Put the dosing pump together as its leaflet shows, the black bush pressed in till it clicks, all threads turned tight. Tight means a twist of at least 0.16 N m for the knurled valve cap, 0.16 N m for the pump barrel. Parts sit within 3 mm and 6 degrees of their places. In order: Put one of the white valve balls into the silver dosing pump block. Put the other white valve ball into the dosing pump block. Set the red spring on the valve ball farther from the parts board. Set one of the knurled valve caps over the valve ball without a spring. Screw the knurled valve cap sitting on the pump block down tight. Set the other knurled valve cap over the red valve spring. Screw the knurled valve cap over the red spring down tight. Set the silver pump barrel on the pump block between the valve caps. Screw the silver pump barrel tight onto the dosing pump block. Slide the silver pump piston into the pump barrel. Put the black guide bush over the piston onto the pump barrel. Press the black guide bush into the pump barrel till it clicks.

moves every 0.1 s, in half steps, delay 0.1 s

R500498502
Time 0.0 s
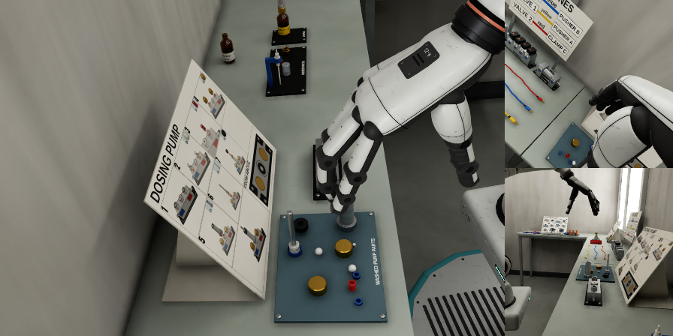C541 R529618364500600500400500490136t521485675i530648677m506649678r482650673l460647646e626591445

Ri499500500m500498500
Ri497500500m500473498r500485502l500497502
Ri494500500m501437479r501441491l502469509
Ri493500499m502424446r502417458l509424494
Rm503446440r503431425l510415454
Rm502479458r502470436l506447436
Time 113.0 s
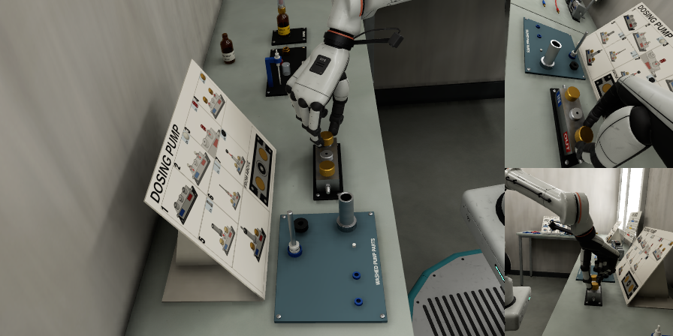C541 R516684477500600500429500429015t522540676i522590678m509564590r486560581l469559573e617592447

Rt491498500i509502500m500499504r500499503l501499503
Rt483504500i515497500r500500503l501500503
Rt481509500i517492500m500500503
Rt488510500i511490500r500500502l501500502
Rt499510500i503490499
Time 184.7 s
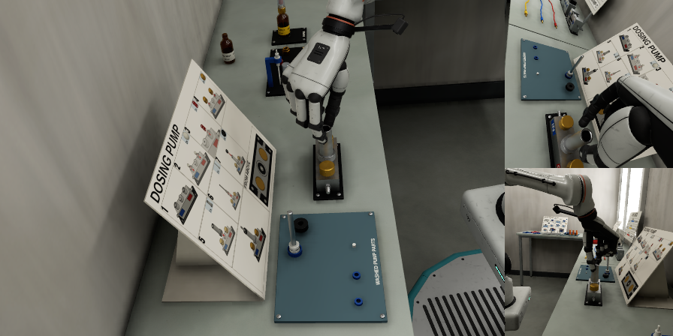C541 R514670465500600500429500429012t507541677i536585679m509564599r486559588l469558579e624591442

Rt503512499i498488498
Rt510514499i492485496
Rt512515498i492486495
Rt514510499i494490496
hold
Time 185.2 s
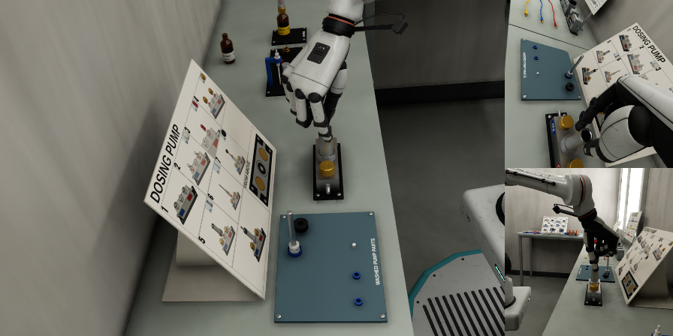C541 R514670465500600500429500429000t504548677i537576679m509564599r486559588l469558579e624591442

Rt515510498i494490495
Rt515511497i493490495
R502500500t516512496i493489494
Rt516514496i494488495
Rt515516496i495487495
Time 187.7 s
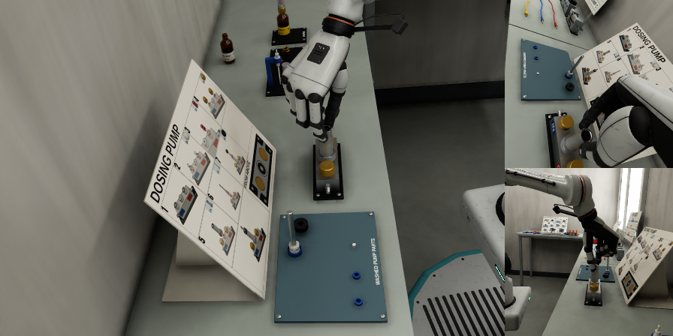C541 R514670465500600500430500429010t516541677i528582679m509564599r486559588l469558579e624591442

Ri497485495
Rt503500499i497502499
Rt501497500i500504500
Rt500496500i501504500
Rt495498500i505502500
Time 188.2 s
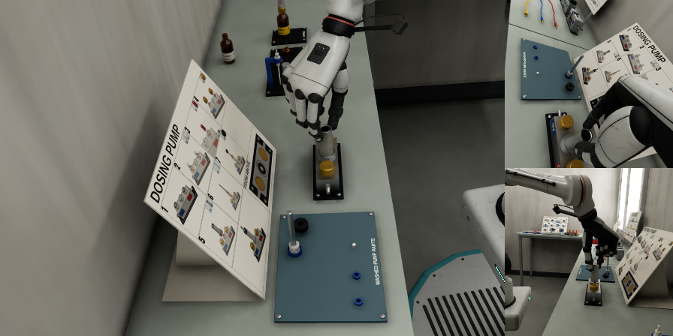C541 R514670465500600500429500429015t521539677i523587679m509564599r486559588l469558579e624591442

Rt488502500i511499500
Rt483507500i515494500
Rt485509500i513492500
Rt494510499i505491499
Rt505512499i497488498
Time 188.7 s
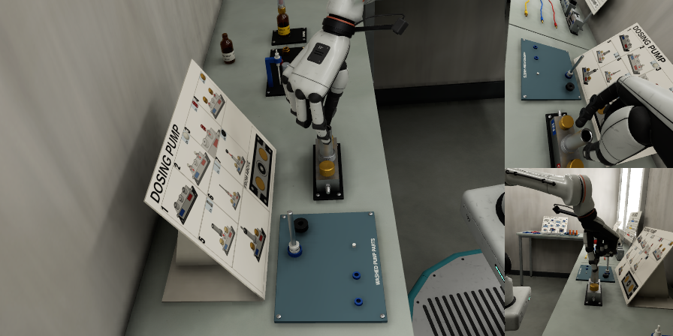C541 R514670465500600500429500429004t502546677i540580679m509564599r486559588l469558579e624591442

Rt512514498i492485495
Rt515510499i494489496
Ri494490496
Rt514510499
Rt514511498i493490495
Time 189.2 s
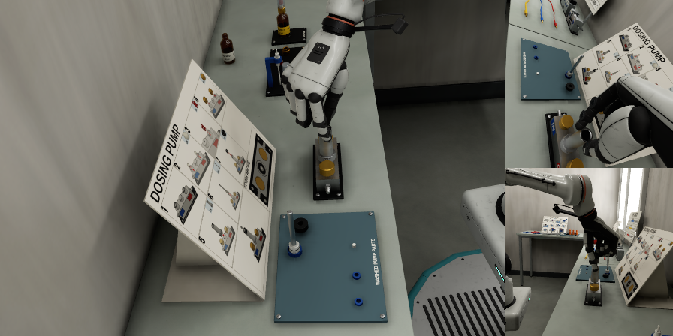C541 R514670465500600500429500429003t506547677i536578679m509564599r486559588l469558579e624591442

Rt515512497i493489495
Rt516512496i493489494
Rt516514496i494487495
Rt515516495i495486494
Rt513517495i497485495
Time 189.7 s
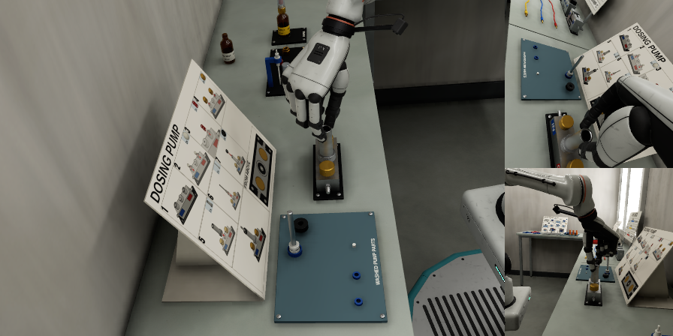C541 R514670465500600501430500429011t517541677i526584679m509564599r486559588l469558579e624591442

Rt505500499i497501499
Rt502498500i499503500
Rt501496500i499505500
Rt498498500i503503500
Rt491500500i509500500
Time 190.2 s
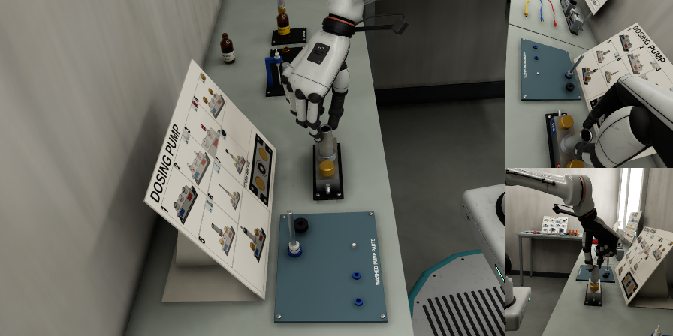C541 R514670465500600500429500429017t521538677i523588679m509564599r486559588l469558579e624591442

R500500500t484505500i514495500
Rt484509500i515492500
Rt491510499i509491499
Rt501511499i500489498
Rt509513498i493486496
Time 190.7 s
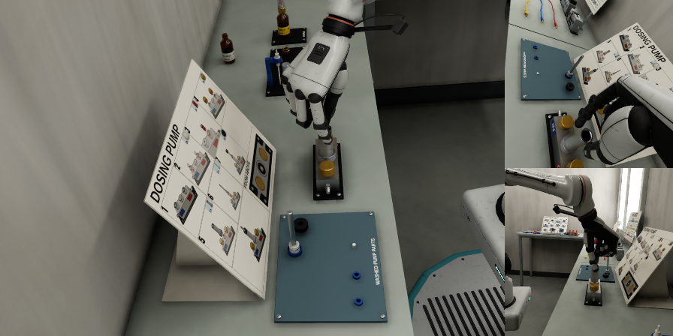C541 R514670465500600501429500429004t502546677i541579678m509564599r486559588l469558579e624591442

Rt513515498i492485495
Rt514510500i494490497
Rt514509499i494491496
Rt515510498i493491495
Rt516511497i493490495
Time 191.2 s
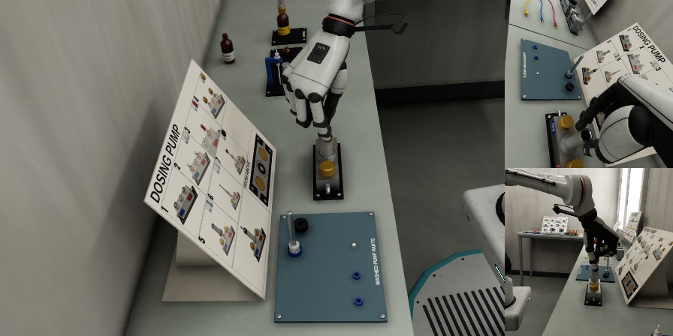C541 R514670465500600500429500429002t505547677i536577678m509564599r486559588l469558579e624591442

Rt517512497i493490495
Rt518513496i494489495
R500498502500502500500t518514496i494488495
Rt518515496i495487495
R500498502
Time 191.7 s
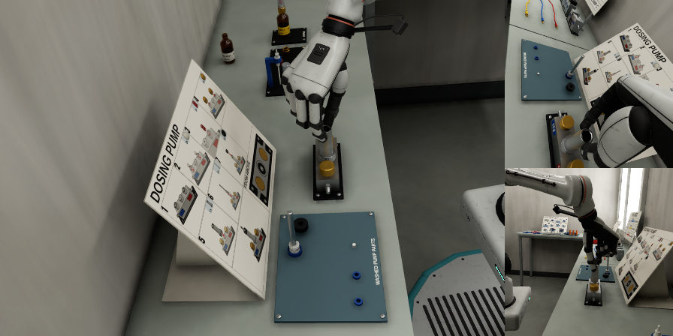C541 R514670465500600500430500429009t511543676i525583679m509564599r486559588l469558579e623591442

Rt511512497i500488496
Rt509503500i500498499
Rt509495500i500506500
Ri499506500
hold
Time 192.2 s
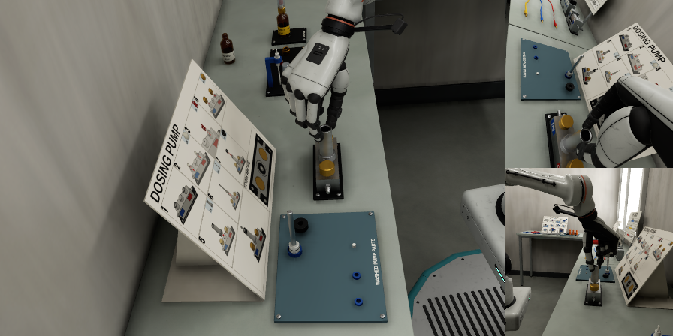C541 R514670465500600500429500429015t520539676i523587678m509564599r486559588l469558579e623591442

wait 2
R502500500
Rt500501500i500501500m500499502r500499502l500499502
Rt500503501i499503500m499498506r500500503
Rr500500503l500500502
Rt500503501i500494500r500499504l501498504
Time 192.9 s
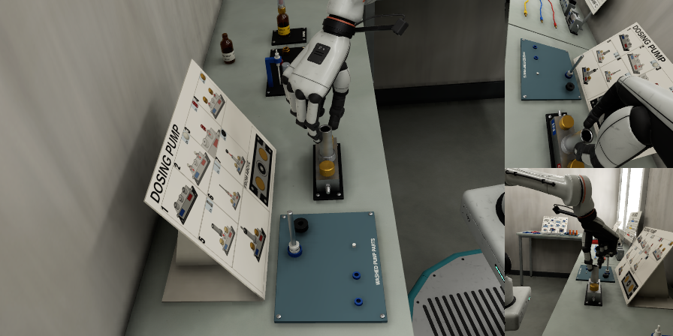C541 R514670465500600500429500429016t521539677i522591678m509562603r486558590l469557581e624591442

R500500500t500501500i500494500m500500501
Ri501493500
Rt500503499i500498499r500500501
Rt501515496i502488496m500500499r500500499l501500499
R500500502t502527492i504477491m500500495r500500496l501501496
Rt503537487i506467486
Ri506467486m500500495r500500496l501501496
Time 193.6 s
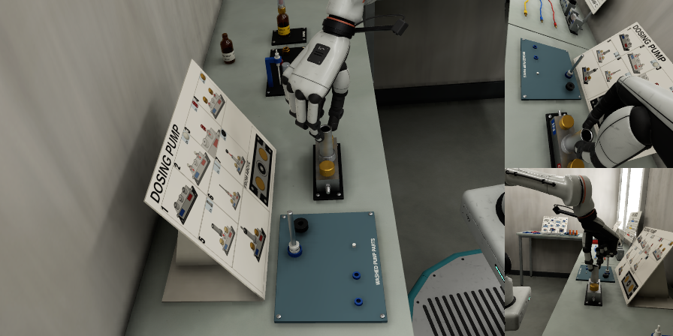C541 R514670465500600500429500430010t522542676i523584678m509562604r486557592l470556583e624591442

R500498500500504500500t503539486i507464484m500500496r500500496l501501497
R498498500500514500500m500500496r500500496l501501497
R498498502500524500500m500500496r500501496l500501497
R498498502500528500500m500500496r500501496l500501497
R498498502500528502500t506539485m500500496r500501496l500501497
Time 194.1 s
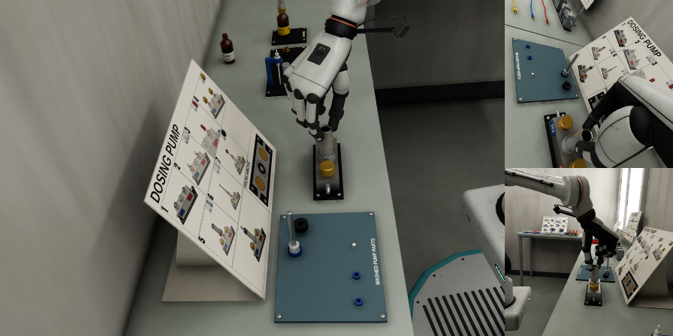C541 R514670465501600500421500439010t519542677i522583678m509563596r486558585l470558577e627591440

R499498504500522502500m500500496r499501496l500501497
R499498504502520502500t509540485m500500496l500501497
R497498505502520502500m500501496r499502498
R497498507500518502500
R499498506500514502500t512539486i506466485r500502499
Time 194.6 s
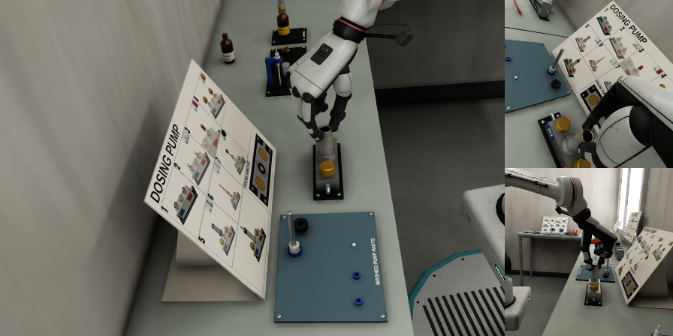C541 R514670464501600500411500455010t516542676i522583678m509563590r486559580l469559573e632592437

R499498504502510502500
R499498504502508502500t513540485
R500498502500506500500
R500498502500506500500
R498498502502510500500t514539485i503465484
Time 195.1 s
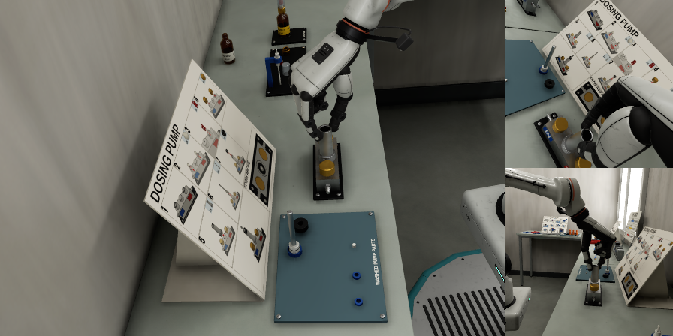C541 R514670465500600499407500462009t516542676i526583678m509564589r486561580l469559572e634592437

R498498502502514500500
R500498502500516500500
R500498502500512500500t515540485i504466484
R500498502500508500500
R500498502500508500500
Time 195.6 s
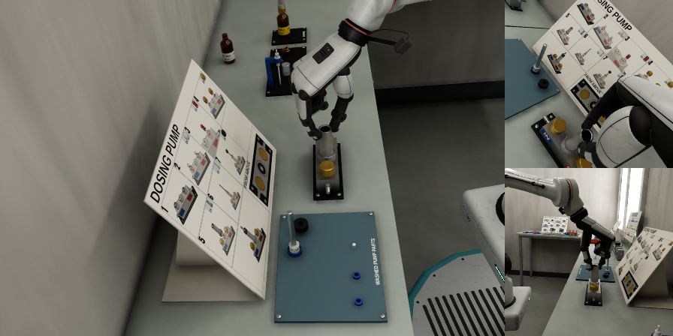C541 R514670465500600500404500471010t516542676i525583678m509564589r486561580l469559572e636592436

R500500500500498500500t517540485
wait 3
Rt518540484
Rt510521494i501482493
R502498500t499500500i500499500
Rt500499500i500501500
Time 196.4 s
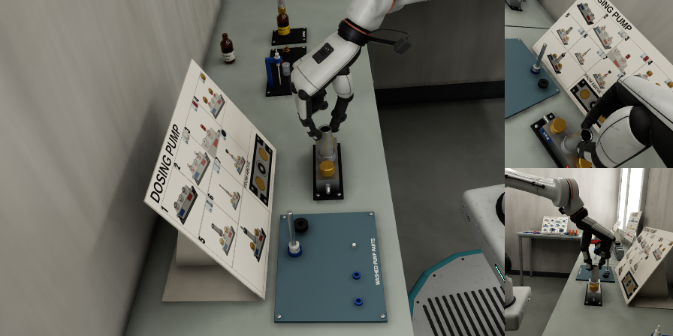C541 R514670465500600499404500471011t517541676i526584678m509564589r486561580l469559572e636592436

R500498500t500499500i500501500
Rt501499500i500501500
Rt501498500i500502500
R502488500t503493500i498511500m500499506r500500504l501498504
R502472500t504491500i497514500m500499508r500498505l500498504
R499460494t503496500i497510500m500499508r500497510l501497508
